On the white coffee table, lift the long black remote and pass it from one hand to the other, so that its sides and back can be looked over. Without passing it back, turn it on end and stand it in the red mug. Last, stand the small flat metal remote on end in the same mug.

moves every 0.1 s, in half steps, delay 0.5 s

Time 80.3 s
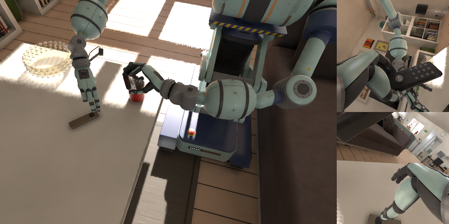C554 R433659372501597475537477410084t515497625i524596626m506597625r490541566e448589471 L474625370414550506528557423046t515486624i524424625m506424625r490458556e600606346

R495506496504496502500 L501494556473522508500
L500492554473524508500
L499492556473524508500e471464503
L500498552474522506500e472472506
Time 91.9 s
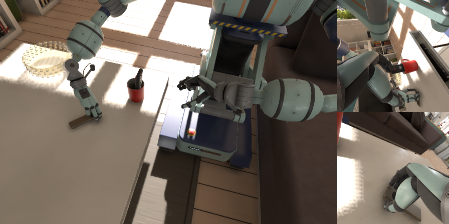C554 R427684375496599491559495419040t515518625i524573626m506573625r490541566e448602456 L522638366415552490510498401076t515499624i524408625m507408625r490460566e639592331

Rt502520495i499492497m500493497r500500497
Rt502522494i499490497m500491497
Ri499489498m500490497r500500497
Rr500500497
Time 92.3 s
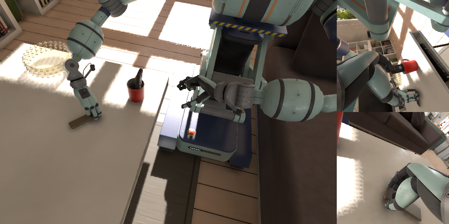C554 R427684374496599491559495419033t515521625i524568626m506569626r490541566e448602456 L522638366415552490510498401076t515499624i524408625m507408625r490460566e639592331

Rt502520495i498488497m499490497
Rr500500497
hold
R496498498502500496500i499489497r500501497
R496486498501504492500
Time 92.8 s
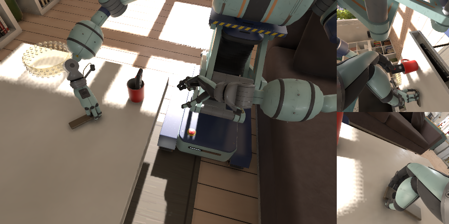C554 R427684375496599491559495419031t515523624i524569626m507569625r490541563e448602456 L522638366415552490510498401076t515499624i524408625m507408625r490460566e639592331

R495470496504508484500
R495452496505510476500r500501498
R496444498506514470500
R503442510507516466500
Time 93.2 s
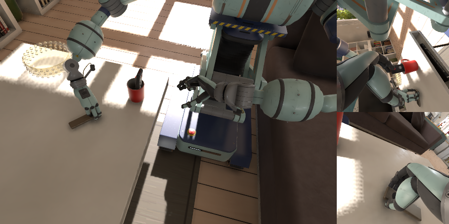C554 R427684375496600491559495419031t515523624i524568626m506569625r490541559e448602456 L522638366415552490510498401076t515499624i524408625m507408625r490460566e639592331

R510446517508516464500
R518452525508514464500
R521456532508514464500e500464543
R524458536508516464500e504468549
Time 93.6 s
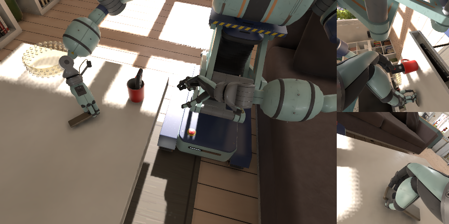C554 R427678375507600493554491416031t515523624i524568626m506569625r490542557e447600455 L522638366415552490510498401076t515499624i524408625m507408625r490460566e639592331

R528458537510516465500e506474550
R530458538510514465500e512482555
R530458538509514463500e520492558
R527460539509516463500e525502560
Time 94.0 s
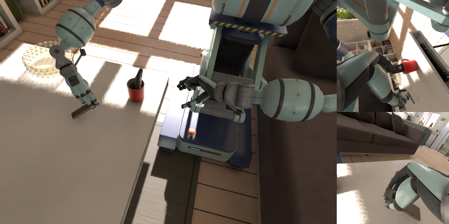C554 R431664380534594496539482410031t515523624i524568626m506569625r490542556e445591460 L522638366415552490510498401076t515499624i524408625m507408625r490460566e639592331

R527460539508516464500e537520567
R529460540508514464500e549538570
R529460540508514464500e556546568
R529460540508516464500e558544565
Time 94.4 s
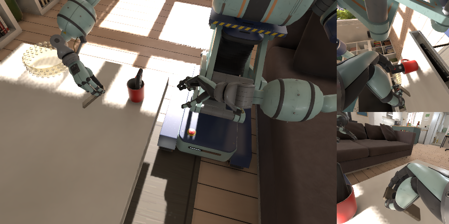C554 R439654389557582497524480405030t515523624i524568626m506569625r490542556e446587469 L522638366415552490510498401076t515499624i524408625m507408625r490460566e639593331

R531460541508516464500e556528564
R532460539508514464500e556522559
R535466531508514464500e560528553
R544482520509516463500
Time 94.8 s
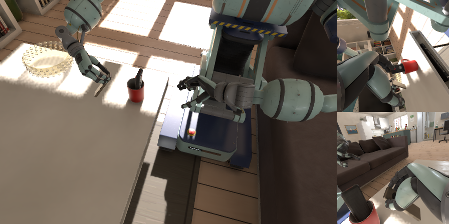C554 R445645397574567494509481402030t515523624i524568626m506569625r490542556e452591478 L522638366415552490510498401076t515499624i524408625m507408625r490460566e639592331

R551496508508516464500
R555508499507514466500
R551512493505512472500
R540512493505508478500
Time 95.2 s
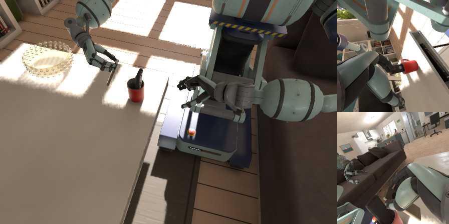C554 R453634407589544487492487401030t515523624i524568626m506569625r490542556e465599492 L522638366415552490510498401076t515499624i524408625m507408625r490460566e639592331

R524508495503506486500
R510504496
hold
hold
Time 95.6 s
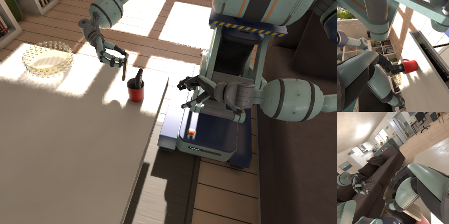C554 R464633408595521478479497402030t515523624i524568626m506569625r490542556e473602498 L522638366415552490510498401076t515499624i524408625m507408625r490460566e639592331

R492510488501498503500
R486522481502498505500
R489538485502498505500
R494550493500498504500
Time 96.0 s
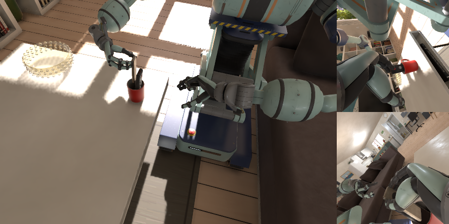C554 R469634407596514475475500403030t515523624i524568626m506569625r490542556e476603499 L522638366415552490510498401076t515499624i524408625m507408625r490460566e639592331

R498554499501498503500e508524490
R498552499501498503500e510524491
R498548499e510522491
R498546499
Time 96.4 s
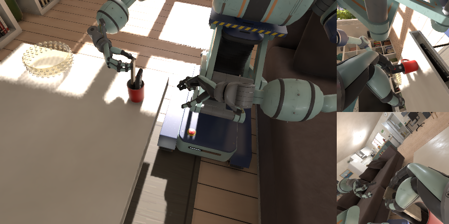C554 R467637405596516476476500403030t515523624i524568626m506569625r490542556e473605496 L522638366415552490510498401076t515499624i524408625m507408625r490460566e639592331

R498542499501500503500
R498534499
R499520497
hold
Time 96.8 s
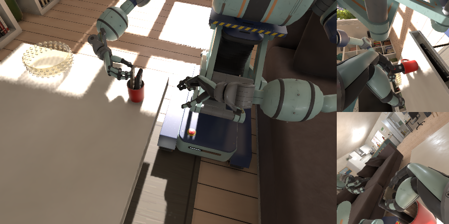C554 R467648404596518478478500403030t515523624i524568626m506569625r490542556e473610492 L522638366415552490510498401076t515499624i524408625m507408625r490460566e639592331

hold
hold
hold
hold
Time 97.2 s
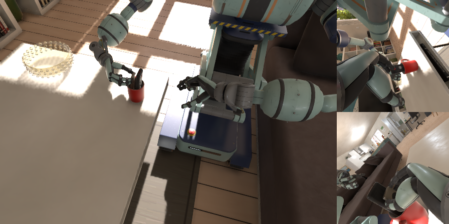C554 R467656405596519478477500403030t515523624i524568626m506569625r490542556e473613489 L522638366415552490510498401076t515499624i524408625m507408625r490460566e639592331

R500504500
R500508500
R500510500
R498510499
R498510499
R498500499
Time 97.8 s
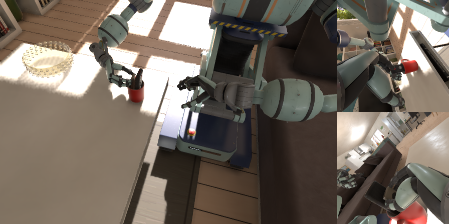C554 R467657404596519478477500403030t515523624i524568626m506569625r490542556e473613489 L522638366415552490510498401076t515499624i524408625m507408625r490460566e639592331

hold
hold
hold
hold
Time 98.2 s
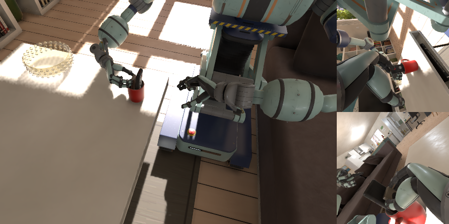C554 R467658405596519478478500403031t516523624i524568626m506569625r490542556e473614488 L522638366415552490510498401076t515499624i524408625m507408625r490460566e639592331

hold
Rt502520495i498489497m500491497r500501500
Rt501509499i499495499m500496499
Rt500499500i501500500m499500500r500499500
Ri500501500m500501500r500499500
Ri500501500m500501500
Rt500500499i500501500m500501500
Rt500499500i500502500m500502500
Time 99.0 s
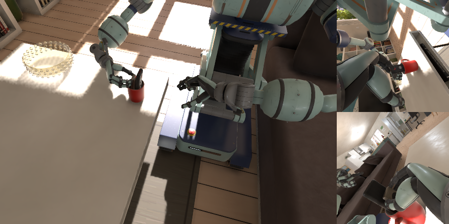C554 R466658405596519478477500403031t515522625i524568626m506569625r490543556e473614488 L522638366415552490510498401076t515499624i524408625m507408625r490460566e639592331

Rt500495500i500506500m500505500r500500501
Rt500493500i500509500m500508500r500499505
Rt500491500i500511500m500510500r500499505
Rt500490500i499511500m500511500r500499506
Rt500490500i499510500m500511500r500499505
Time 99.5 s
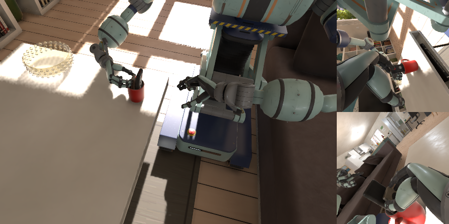C554 R466658405596519478477500403035t515520624i524570626m506571626r490542556e473614488 L522638366415552490510498401076t515499624i524408625m507408625r490460566e639592331

Rt500494500r500499504
hold
Rr500500501
hold
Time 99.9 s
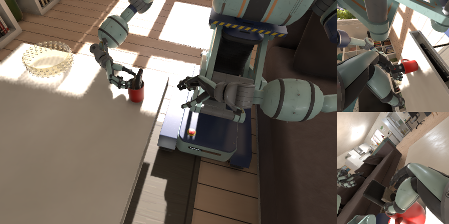C554 R466658405596519478477500403054t515512624i524581626m506580626r490541561e473614488 L522638366415552490510498401076t515499624i524408625m507408625r490460566e639592331

hold
hold
hold
R491496501
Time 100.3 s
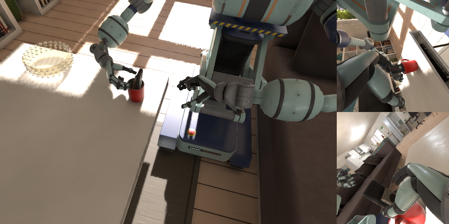C554 R466658405596519478477500403070t515504624i523589626m506589626r490540566e473614488 L522638366415552490510498401076t515499624i524408625m507408625r490460566e639592331

R474490505
R453482509
R437472511
R433452511
R437432511
R448424511e485462515
R456424508e491466516
R465438505
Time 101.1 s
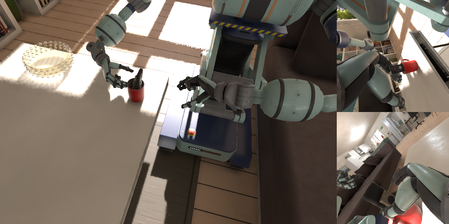C554 R459655406596519478477500403070t515504624i523589626m506589626r490540566e469611487 L522638366415552490510498401076t515499624i524408625m507408625r490460566e639592331

R477454504
R487476501
hold
hold
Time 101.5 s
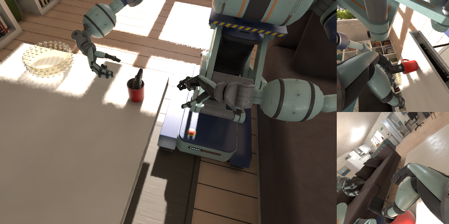C554 R447641409596520478477500403070t515504624i523589626m506590626r490540566e463603487 L522638366415552490510498401076t515499624i524408625m507408625r490460566e639592331

hold
hold
R498500499
hold
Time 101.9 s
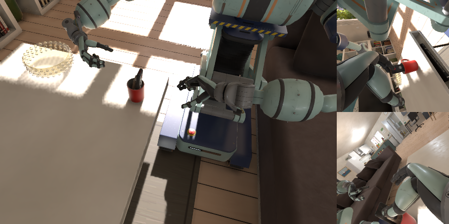C554 R443632410596520478477500403070t515504624i523589626m506590626r490540566e462600487 L522638366415552490510498401076t515499624i524408625m507408625r490460566e639592331

hold
hold
hold
hold
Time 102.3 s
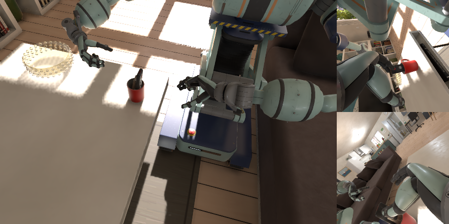C554 R443632410596519478478500403070t515504624i523589626m506590626r490540566e462600487 L522638366415552490510498401076t515499624i524408625m507408625r490460566e639592331

hold
hold
hold
hold
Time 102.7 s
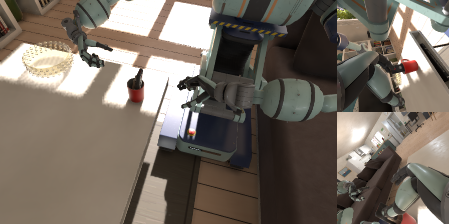C554 R443632410596519478478500403070t515504624i523589626m506590626r490540566e462600487 L522638366415552490510498401076t515499624i524408625m507408625r490460566e639592331

done
